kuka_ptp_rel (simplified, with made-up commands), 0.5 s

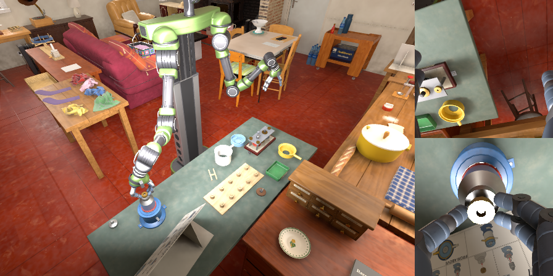R joints 48 35 76 -31 -85 -132, 458 -716 978, 0 1 -100, 18 98 1, 27, tips 0 -25 145, 12 19 146, -12 18 146. L joints 35 9 133 -23 -106 -158, 385 479 1068, 0 0 -100, 34 94 0, 126, tips 0 75 145, 12 -74 147, -12 -74 147. Torso joints 666. Base. Camera 1136 -902 1875, -56 51 -66, 69 72 -3

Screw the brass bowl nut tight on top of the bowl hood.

R: PTP_REL {A1 1.27, A2 -1.16, A3 2.17, A4 7.99, A5 3.42, A6 -12.67}
R: GRIP(11.7)
R: SET_thumb({thumb_x 0.0, thumb_y 10.5, thumb_z -3.3})
R: SET_index({index_x 0.0, index_y -8.0, index_z -2.4})
R: SET_middle({middle_x 0.0, middle_y -6.1, middle_z -2.2})
L: PTP_REL {A1 -0.03, A2 0.03, A3 -0.10, A4 -0.02, A5 0.03, A6 0.03}
